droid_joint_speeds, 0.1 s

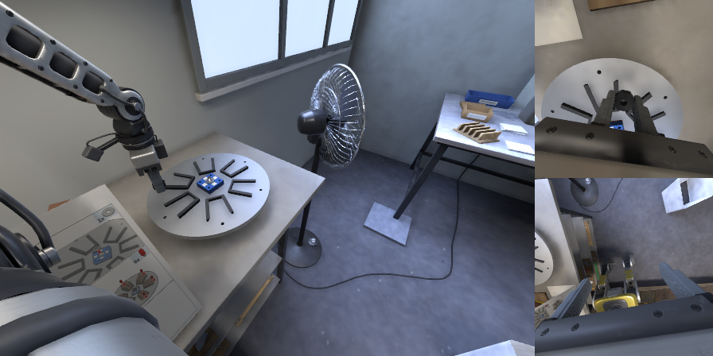R joints 149 32 -117 94 -42 97 -127, 375 -149 1286, 0 0 -100, 0 -100 0, 110. L joints -16 137 -28 110 -44 41 143, 319 472 1004, -1 0 -100, 51 86 0, 29. Torso joints 470. Base. Head 28 41. Camera 114 40 1352, 67 36 -65, 47 -88 0

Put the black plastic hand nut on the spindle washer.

[0.02, -0.03, 0.02, -0.04, 0.02, 0.03, 0.00, 0.00, -0.73, -0.02, 1.11, -0.63, 0.07, 0.51, 0.44, 0.99, -0.013, 0.000, 0.000, 0.00, 0.00, 0.00]
